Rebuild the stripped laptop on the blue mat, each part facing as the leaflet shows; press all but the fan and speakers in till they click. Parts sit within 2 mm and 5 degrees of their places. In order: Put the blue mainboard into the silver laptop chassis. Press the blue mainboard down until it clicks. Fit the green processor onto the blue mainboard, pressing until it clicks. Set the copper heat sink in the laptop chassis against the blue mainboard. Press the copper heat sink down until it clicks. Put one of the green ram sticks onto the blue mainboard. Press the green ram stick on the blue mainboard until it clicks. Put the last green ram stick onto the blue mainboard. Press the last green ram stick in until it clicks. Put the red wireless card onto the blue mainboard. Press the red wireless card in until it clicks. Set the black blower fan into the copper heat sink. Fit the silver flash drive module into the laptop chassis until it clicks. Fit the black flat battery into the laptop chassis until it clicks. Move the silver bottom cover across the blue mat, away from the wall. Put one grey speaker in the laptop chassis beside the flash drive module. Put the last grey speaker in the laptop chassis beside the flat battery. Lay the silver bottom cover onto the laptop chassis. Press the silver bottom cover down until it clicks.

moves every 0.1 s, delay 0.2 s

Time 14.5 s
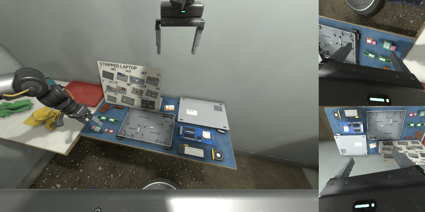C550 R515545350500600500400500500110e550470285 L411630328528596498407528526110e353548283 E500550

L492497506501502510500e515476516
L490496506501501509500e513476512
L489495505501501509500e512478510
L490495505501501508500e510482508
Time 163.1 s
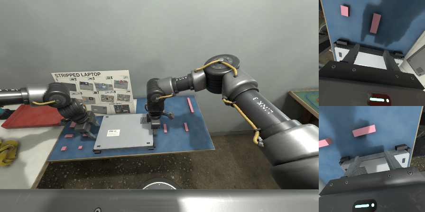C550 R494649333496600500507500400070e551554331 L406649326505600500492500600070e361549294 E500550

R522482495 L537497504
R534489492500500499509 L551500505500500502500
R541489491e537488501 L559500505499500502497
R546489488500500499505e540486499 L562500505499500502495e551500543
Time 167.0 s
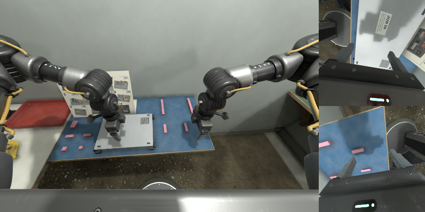C550 R548630320500600500507500400099e603536323 L450630319500600501493499600100e395536321 E500550

hold
hold
hold
hold
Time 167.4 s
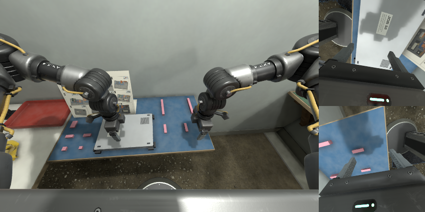C550 R548630320500600500507500400099e603536323 L450630318500600500493500600100e395535321 E500550

hold
hold
hold
hold
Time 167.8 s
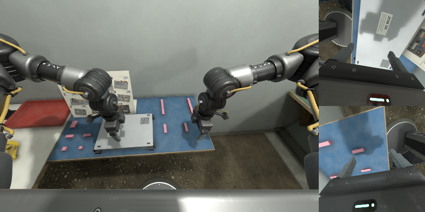C550 R548630320500600500507500400099e603536323 L450630318500600500493500600100e395535321 E500550

hold
hold
hold
hold
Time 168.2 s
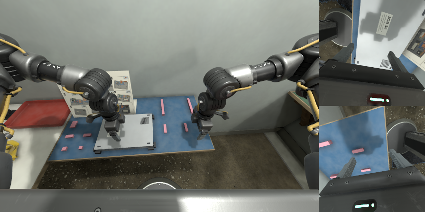C550 R548630320500600500507500400099e603536323 L450630318500600500493500600100e395535321 E500550

done
